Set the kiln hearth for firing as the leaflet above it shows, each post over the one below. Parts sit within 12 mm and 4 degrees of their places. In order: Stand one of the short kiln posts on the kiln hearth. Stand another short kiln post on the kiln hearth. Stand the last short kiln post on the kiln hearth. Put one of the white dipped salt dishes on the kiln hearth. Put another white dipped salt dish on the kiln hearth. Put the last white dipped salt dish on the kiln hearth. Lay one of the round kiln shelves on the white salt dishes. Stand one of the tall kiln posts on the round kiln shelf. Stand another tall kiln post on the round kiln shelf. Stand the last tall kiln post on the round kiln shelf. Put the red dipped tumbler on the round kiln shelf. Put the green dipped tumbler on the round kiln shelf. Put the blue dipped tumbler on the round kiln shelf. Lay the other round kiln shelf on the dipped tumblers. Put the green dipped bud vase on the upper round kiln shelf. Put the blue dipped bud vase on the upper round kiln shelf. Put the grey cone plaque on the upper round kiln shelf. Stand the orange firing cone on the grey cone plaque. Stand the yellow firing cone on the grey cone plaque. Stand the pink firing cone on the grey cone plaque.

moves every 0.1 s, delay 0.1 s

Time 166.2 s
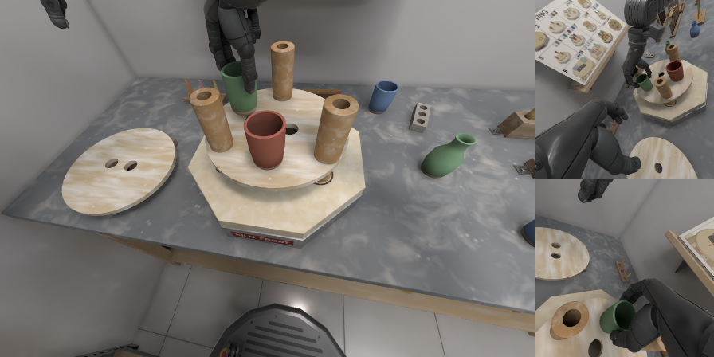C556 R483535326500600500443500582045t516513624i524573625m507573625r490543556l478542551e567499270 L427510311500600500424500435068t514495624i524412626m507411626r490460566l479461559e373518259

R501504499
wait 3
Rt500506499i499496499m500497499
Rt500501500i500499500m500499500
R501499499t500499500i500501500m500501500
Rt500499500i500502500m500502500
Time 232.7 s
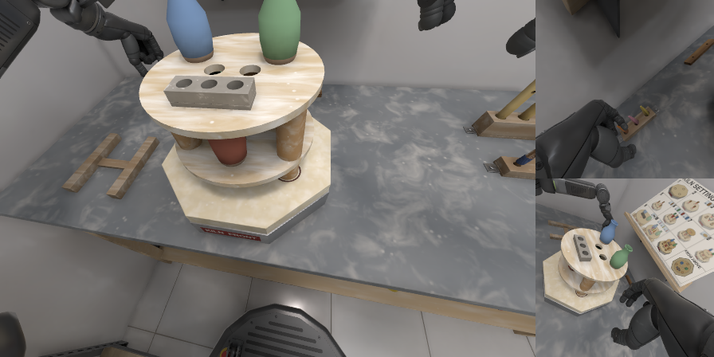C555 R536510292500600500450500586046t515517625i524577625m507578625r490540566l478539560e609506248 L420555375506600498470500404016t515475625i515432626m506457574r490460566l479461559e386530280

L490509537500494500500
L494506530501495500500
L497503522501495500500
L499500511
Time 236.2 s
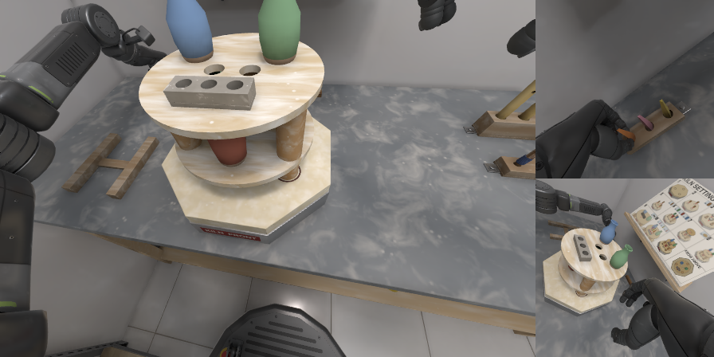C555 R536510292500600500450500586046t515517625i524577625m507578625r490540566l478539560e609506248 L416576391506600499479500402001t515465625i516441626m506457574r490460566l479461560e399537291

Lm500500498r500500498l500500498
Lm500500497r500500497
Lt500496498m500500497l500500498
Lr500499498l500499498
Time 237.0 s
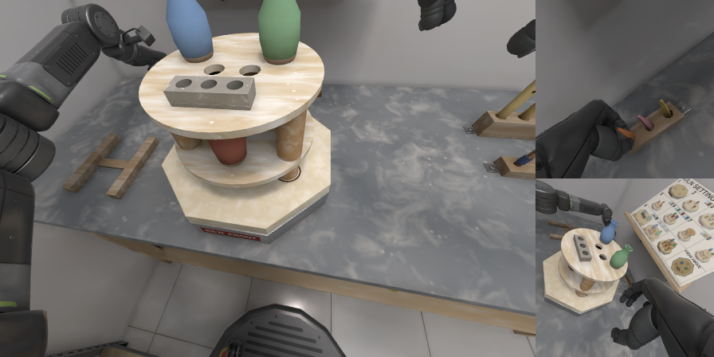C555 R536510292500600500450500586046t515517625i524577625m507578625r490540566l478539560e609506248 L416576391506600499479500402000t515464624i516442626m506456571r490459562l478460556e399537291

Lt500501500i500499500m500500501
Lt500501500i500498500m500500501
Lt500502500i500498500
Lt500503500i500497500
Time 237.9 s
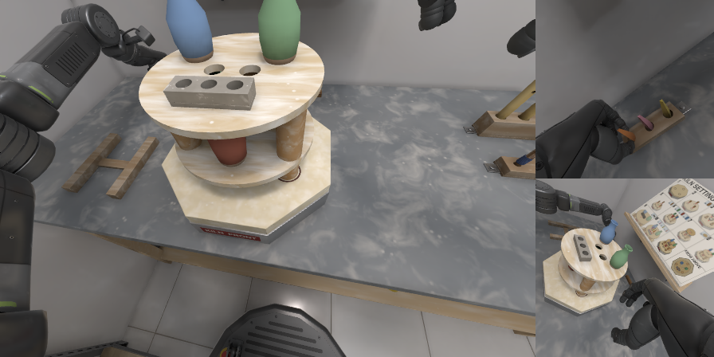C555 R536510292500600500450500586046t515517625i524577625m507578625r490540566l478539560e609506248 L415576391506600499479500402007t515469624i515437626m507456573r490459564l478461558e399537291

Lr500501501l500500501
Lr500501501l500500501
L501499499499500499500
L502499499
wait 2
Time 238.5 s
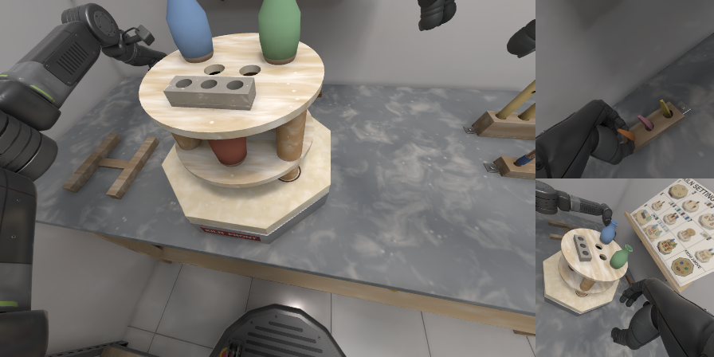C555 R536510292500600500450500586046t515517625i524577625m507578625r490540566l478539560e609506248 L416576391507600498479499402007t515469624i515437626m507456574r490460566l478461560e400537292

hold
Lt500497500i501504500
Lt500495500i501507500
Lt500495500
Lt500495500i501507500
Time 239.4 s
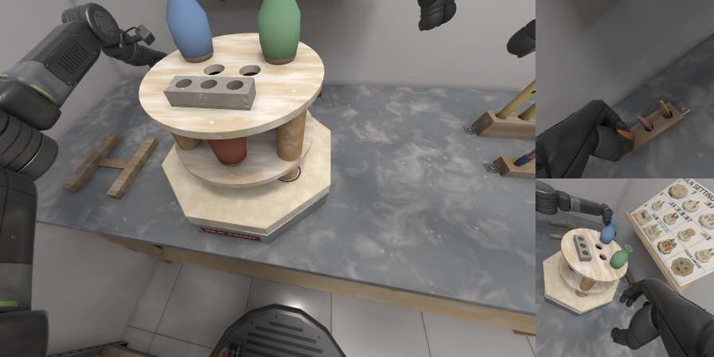C555 R536510292500600500450500586046t515517625i524577625m507578625r490540566l478539560e609506248 L416576391507600498479499402001t515466625i516443626m507456574r490460566l479461559e400537292

Lm500500497r500500498
hold
hold
L501489499
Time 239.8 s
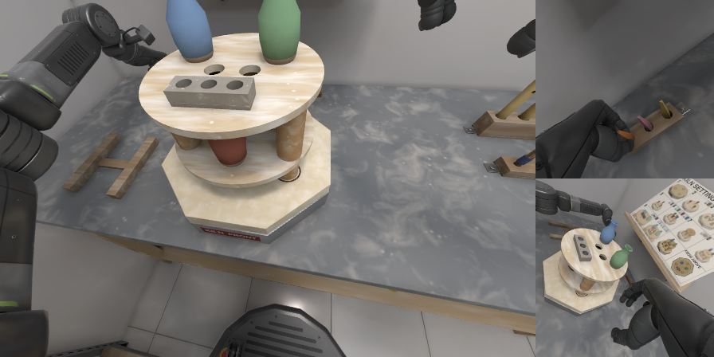C555 R536510292500600500450500586046t515517625i524577625m507578625r490540566l478539560e609506248 L416576391507600498479499402001t515466625i516444626m507456570r490460563l478461556e400537292

L501479497
L503470491
L505466483
L507462472500499500500
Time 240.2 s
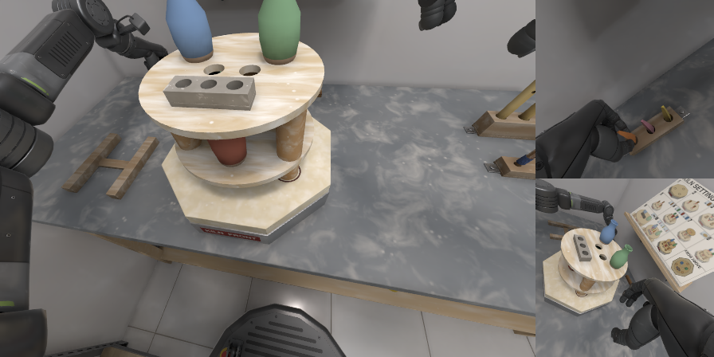C555 R536510292500600500450500586046t515517625i524577625m507578625r490540566l478539560e609506248 L416570390507600498479499402001t515466625i516444626m507456570r490460563l478461556e399534291

L510461462
L512463457e472487476
L514465456500500500500e476488477
L515466456e481488480
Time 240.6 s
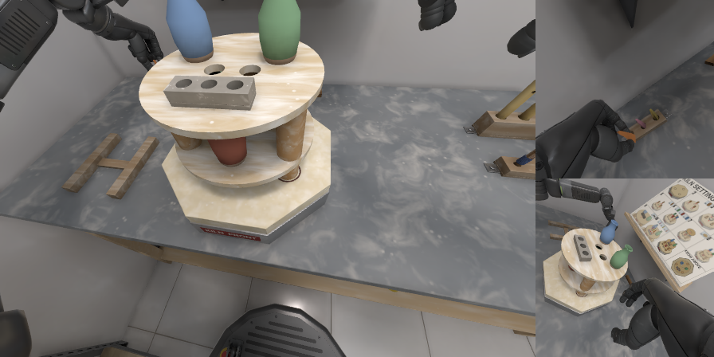C555 R535510292500600500450500586046t515517625i524577625m507578625r490540566l478539560e609506248 L419557380507600498480500402001t515466625i516444626m507456570r490460563l478461556e389529283

L516466456
L517466455
L518467455
L519467455
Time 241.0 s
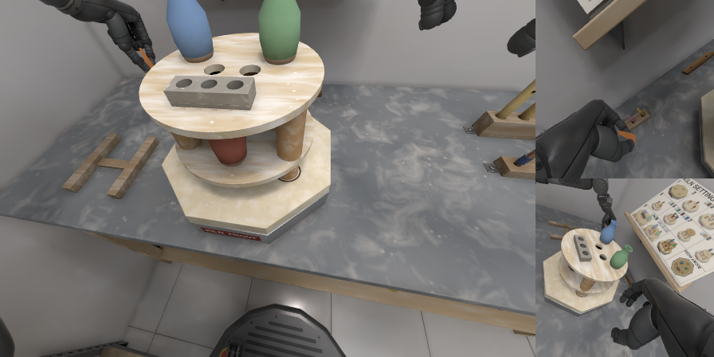C555 R536510292500600500450500586046t515517625i524577625m507578625r490540566l478539560e609506248 L426542360507600499480500402001t515466625i516444626m507456570r490460562l478461556e381525275

L519468456499499500500
L521468456
L523468456e500484493
L525469456
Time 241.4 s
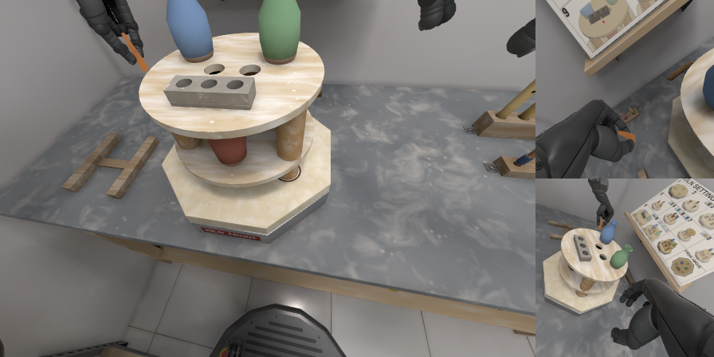C555 R536510292500600500450500586046t515517625i524577625m507578625r490540566l478539560e609506248 L434530343507600499482500402001t515466625i516444626m507456570r490460562l478461556e379521270

L527470457
L529473459
L531473459
L534474460
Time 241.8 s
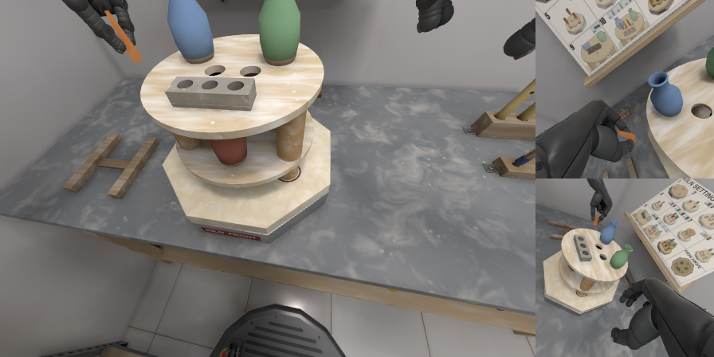C555 R536510292500600500450500586046t515517625i524577625m507578625r490540566l478539560e609506248 L444519327507600499481500402001t515466625i516444626m507456570r490460562l478461556e381515269

L536477462t501496499i500502499r500499499l501499499e518474503
L540480464500499500500
L542483466
L546487469
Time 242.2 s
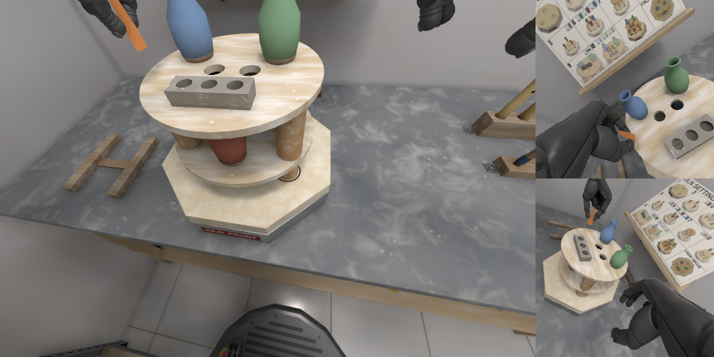C555 R536510292500600500450500586046t515517625i524577625m507578625r490540566l478539560e609506248 L458510312507600499482500402001t515466625i516443626m507456570r490459562l479460556e387505270

L548493473
L548500478e533478508
L546506482e530482507
L535512487
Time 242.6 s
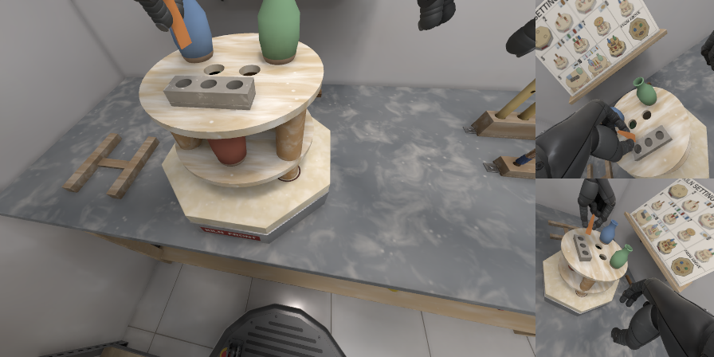C555 R536510292500600500450500586046t515517625i524577625m507578625r490540566l478539560e609506248 L477507301507600499482500402001t515466625i516443626m507456570r490459562l479460556e399495274

L522514493
L510510497
hold
hold
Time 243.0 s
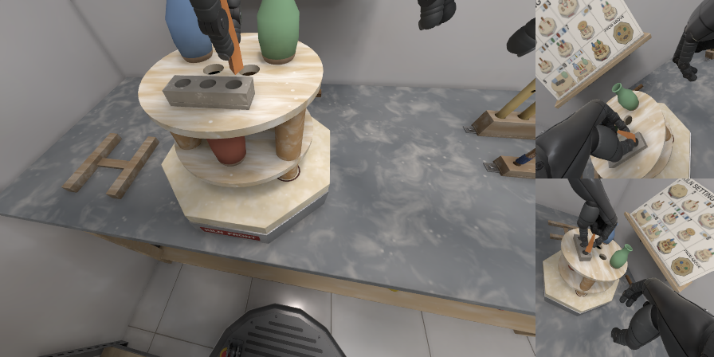C555 R536510292500600500450500586046t515517625i524577625m507578625r490540566l478539560e609506248 L488512298507600499482500402001t515466625i516443626m507456570r490459562l479460556e406492276

L499499499500499500500
hold
hold
L499499499499503500500
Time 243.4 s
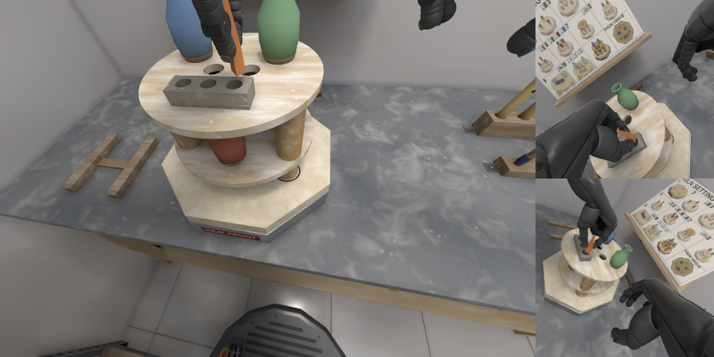C555 R536510292500600500450500586046t515517625i524577625m507578625r490540566l478539560e609506248 L488512298507600498483500401001t515466625i516443626m507456570r490459562l479460556e406492276

L498499499499505501500
L497499500499507502500
L498498500499507502500
L498498499499507502500
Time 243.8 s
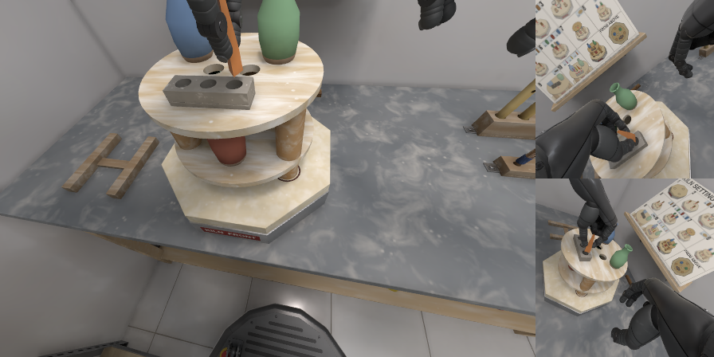C555 R536510292500600500450500586046t515517625i524577625m507578625r490540566l478539560e609506248 L487512298505600497476498403001t515466625i516443626m507456570r490459562l479460556e406493277

L498498499499506502500
hold
L499499499500502501500
hold
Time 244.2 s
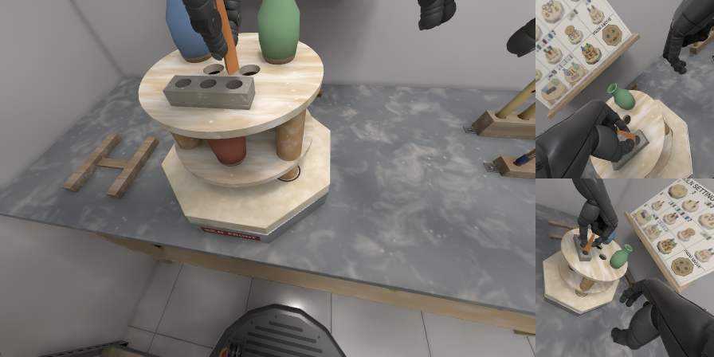C555 R536510292500600500450500586046t515517625i524577625m507578625r490540566l478539560e609506248 L486511298502600495470496405001t515466625i516443626m507456570r490459562l479460556e405494278

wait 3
L500500499
L499500499
L499500499
hold
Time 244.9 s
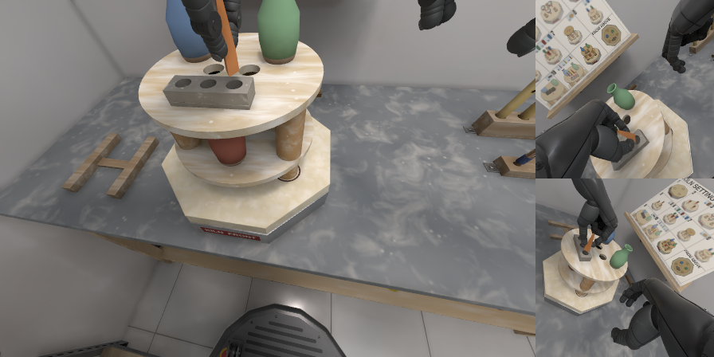C555 R536510292500600500450500586046t515517625i524577625m507578625r490540566l478539560e609506248 L486512298502600495469496405001t515466625i516443626m507456570r490459562l479460556e405494278

hold
L500500499
L501502499500502499500
L501504499
L500505499
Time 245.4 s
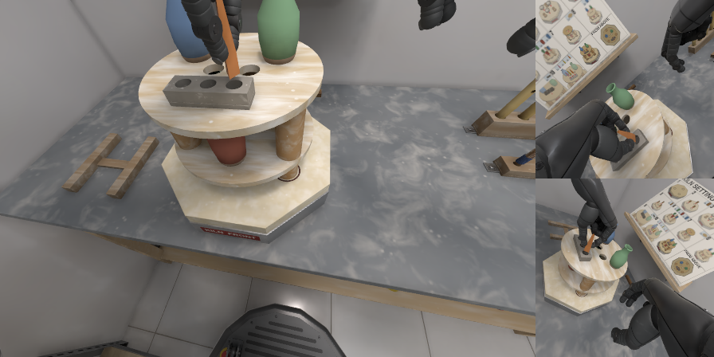C555 R536510292500600500450500586046t515517625i524577625m507578625r490540566l478539560e609506248 L487513298502600495468496405001t515466625i516443626m507456570r490459562l479460556e405495278

L499504499
L499504499
L500505499
L500506499
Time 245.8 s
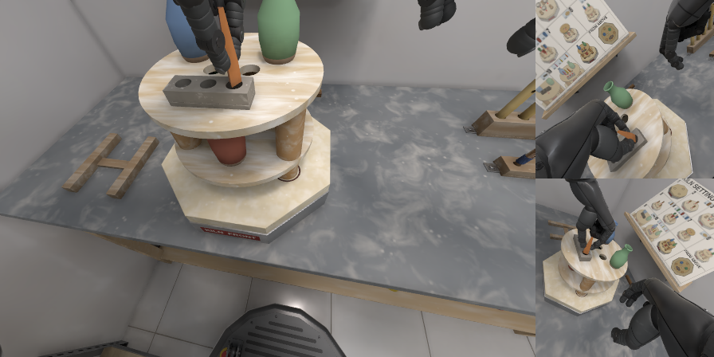C555 R536510292500600500450500586046t515517625i524577625m507578625r490540566l478539560e609506248 L486515298503600495468496405001t515466625i516443626m507456570r490459562l479460556e404496278

L500506499
L500505499
L500505499
L500503498
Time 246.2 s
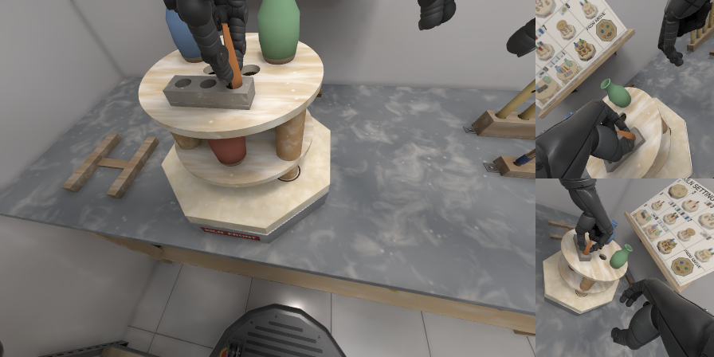C555 R536510292500600500450500586046t515517625i524577625m507578625r490540566l478539560e609506248 L487517298503600495468496405001t515466625i516443626m507456570r490459562l479460556e404497279

hold
hold
hold
Lt500497499
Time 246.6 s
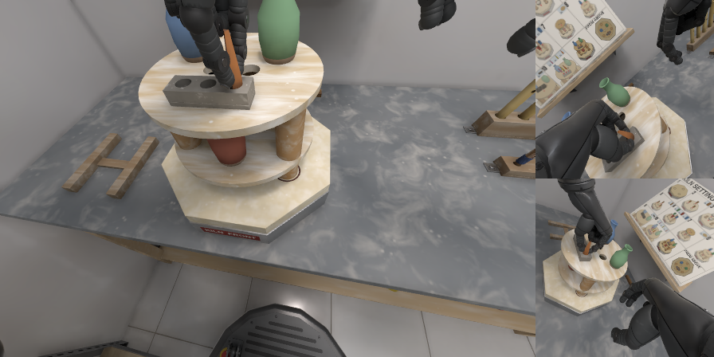C555 R536510292500600500450500586046t515517625i524577625m507578625r490540566l478539560e609506248 L487518298503600495468496405001t515466625i516443626m507456570r490459562l479460556e403498279

Lt500499500i500501500
L500500500t500501500i500499500
Lt500502500i500498500
Lt500502500i500498500
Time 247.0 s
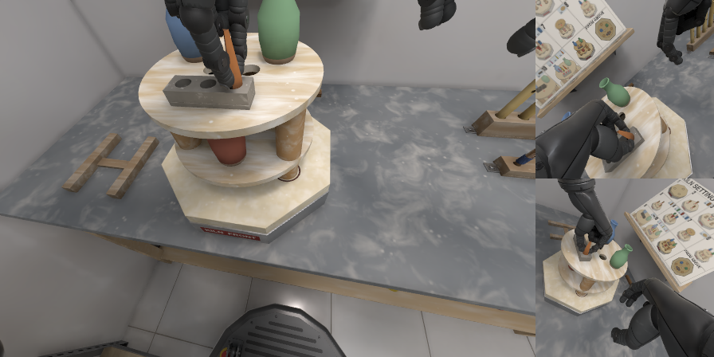C555 R536510292500600500450500586046t515517625i524577625m507578625r490540566l478539560e609506248 L487518298503600495468496405002t515467625i516442626m507456570r490459562l479460556e403498279

Lt500503500i499497500
Lt500506500i499493500m500500501r500500501l500500501
Lt500508500i499491500m500500502r500500502l500500502
Lt500506500
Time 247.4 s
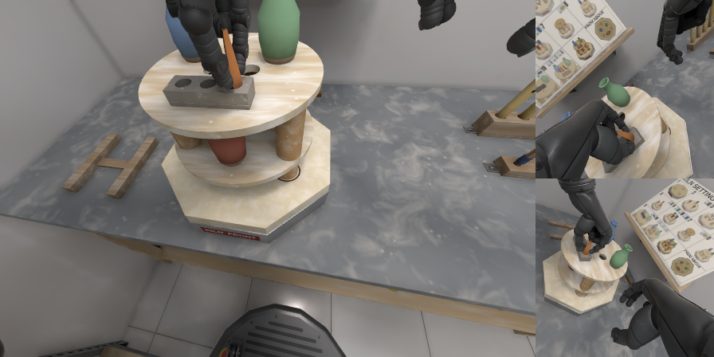C555 R536510292500600500450500586046t515517625i524577625m507578625r490540566l478539560e609506248 L487518298503600495468496405009t515471625i515437626m507456570r490459562l479460556e403498279

Lt500503500m500500502r500500502l500500502
Lm500500502
Lr500500502
Lr500501501l500501501
Lm499500501
Lr500501501
Ll500500501
L499496499
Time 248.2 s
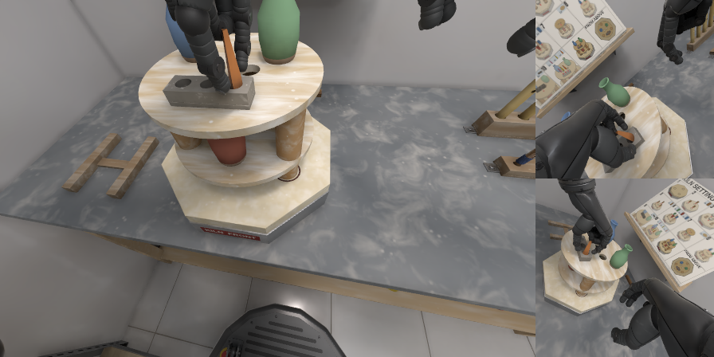C555 R536510292500600500450500586046t515517625i524577625m507578625r490540566l478539560e609506248 L487518298503600495468496405017t515475625i515432626m506456574r491460565l479461559e403498279

L499488498
L500479498e504490495
L500474498
L497472499
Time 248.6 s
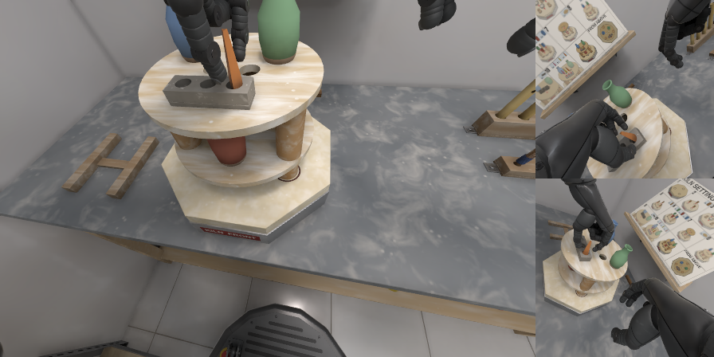C555 R536510292500600500450500586046t515517625i524577625m507578625r490540566l478539560e609506248 L487516298503600495468496405017t515475625i515432626m506456574r491460566l478461560e404496278

L485472499500499500500
L471475498501498500500
L455486496501498499500
L446500495501498499500
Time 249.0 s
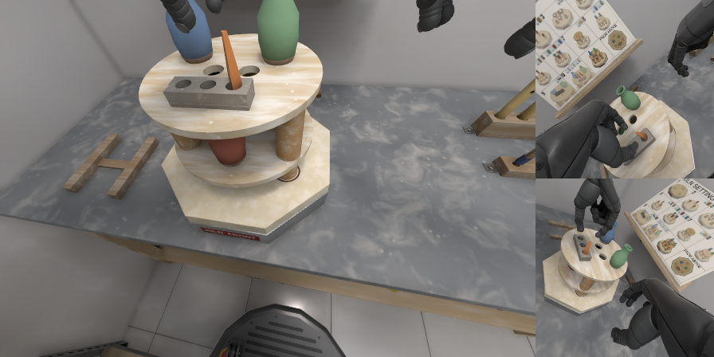C555 R536510292500600500450500586046t515517625i524577625m507578625r490540566l478539560e609506248 L483505298503600495468496405017t515475625i515432626m506456574r491460566l478461560e403493275

L442512499e455528483
L445520505500498500500e457532482
L450526513500498500500e461536483
L456530521500498500500
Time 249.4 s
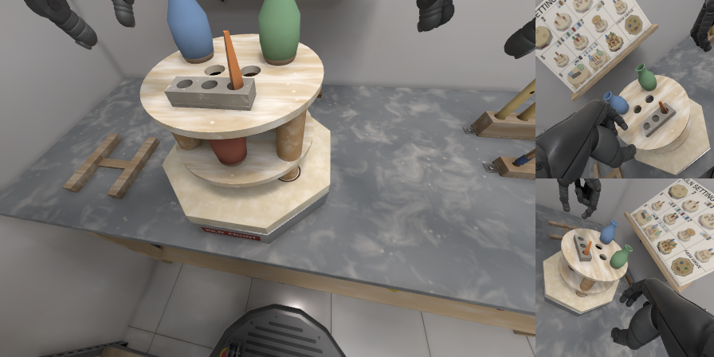C555 R536510292500600500450500586046t515517625i524577625m507578625r490540566l478539560e609506248 L460507298504600497471498404017t515475625i515432626m506456574r491460566l478461560e386504269

L464531530
L471532536501499500500
L477532541501498500500
L482532544
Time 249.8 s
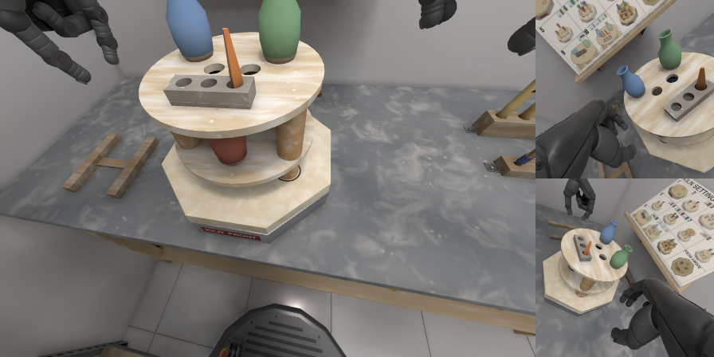C555 R536509292500600500450500586046t515517625i524577625m507578625r490540566l478539560e609506248 L444520309505600497473498404017t515475625i515432626m506456574r491460566l478461560e376517264

L487530547
L490530549501499500500e502509507
L493528550
L495527550501498500500
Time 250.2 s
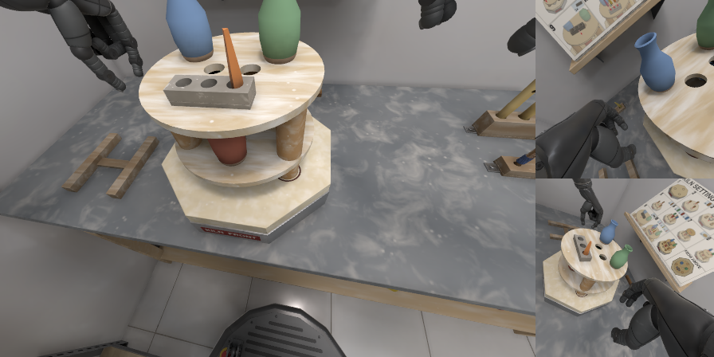C555 R536510292500600500450500586046t515517625i524577625m507578625r490540566l478539560e609506248 L438532325505600497474498403017t515475625i515431626m506456574r491460566l478461560e374524265

L498527551
L500526552501498499500
L501524553
L502523554e523503526
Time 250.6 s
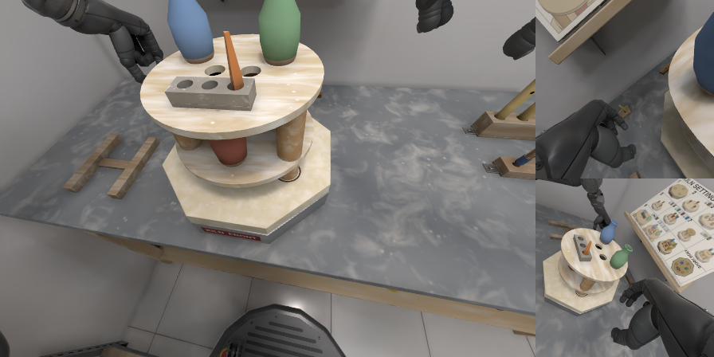C555 R536510292500600500450500586046t515517625i524577625m507578625r490540566l478539560e609506248 L435545349505600497476498403017t515475625i515431626m506456574r491460566l478461560e379527272

L504523554502499500500e526501526
L505523553
L506520552502498500500
L507518547
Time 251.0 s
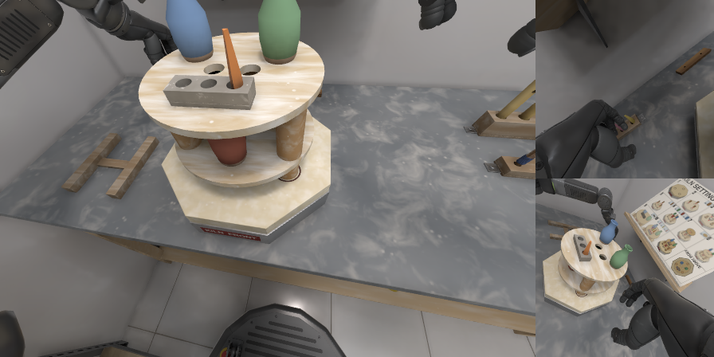C555 R536510292500600500450500586046t515517625i524577625m507578625r490540566l478539560e609506248 L435555370506600498477499403017t515475625i515431626m506456574r491460566l478461560e388528282

L507515539501499499500
L506511528501499499500
L504504514
hold
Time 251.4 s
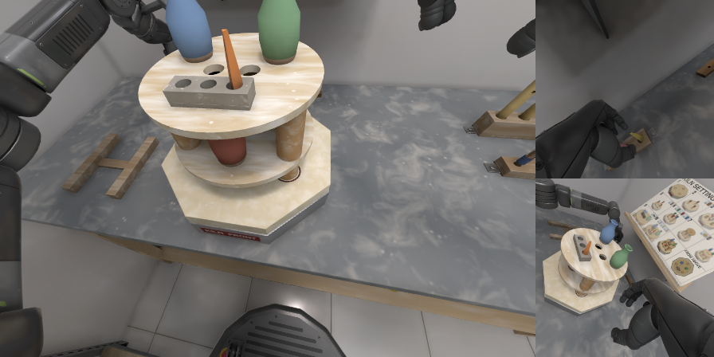C555 R536510292500600500450500586046t515517625i524577625m507578625r490540566l478539560e609506248 L437562386506600498479499402017t515475625i515431626m506456574r491460566l478461560e401531292

L501497499
hold
hold
hold
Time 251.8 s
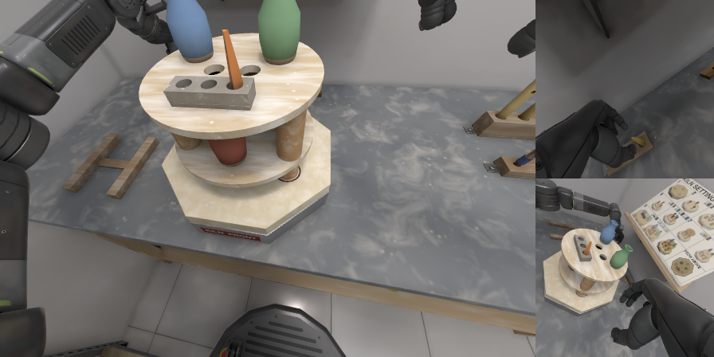C555 R535510292500600500450500586046t515517625i524577625m507578625r490540566l478539560e609506248 L437563388507600499479500402017t515475625i515431626m506456574r491460566l478461560e402531293

L501498499
L502497499
hold
hold
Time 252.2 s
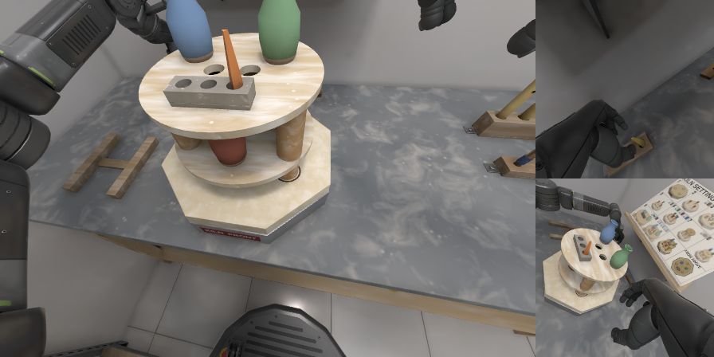C555 R536510292500600500450500586046t515517625i524577625m507578625r490540566l478539560e609506248 L438563388507600499479500402017t515475625i515431626m506456574r491460566l478461560e402531293

hold
L501506499t500496500i500505500
L501515499t500494500i500506500
L500522498t500494500
L500523499t500495499i500505499m500500499r500500499l501500499e497508499
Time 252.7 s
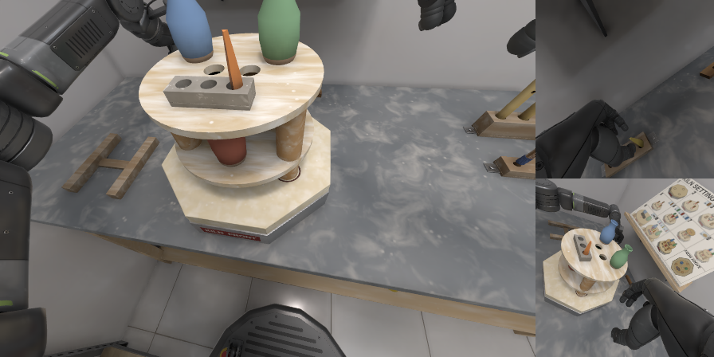C555 R536510292500600500450500586046t515517625i524577625m507578625r490540566l478539560e609506248 L438565388507600499479500402012t515472625i515435626m506456574r491460566l478461560e402532293

L500521499t500498500i500501500m501500500r499500500l501500500
L500519499
L500512498i500499500m500500501
hold
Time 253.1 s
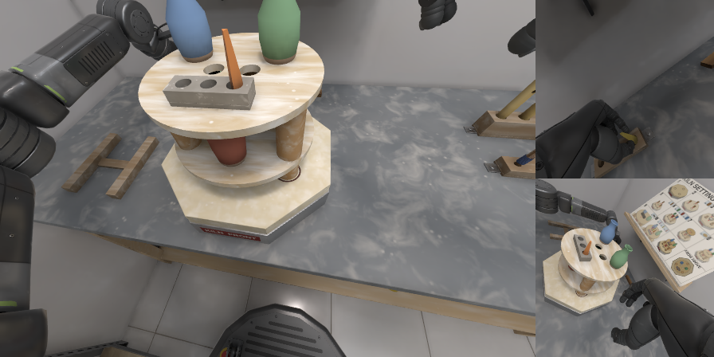C555 R536510292500600500450500586046t515517625i524577625m507578625r490540566l478539560e609506248 L438573388507600499480500402006t515468624i515438626m506456574r490460566l479461559e400535292

hold
hold
Lt500494500i500505500
L501499499
Lt500494500i501506500
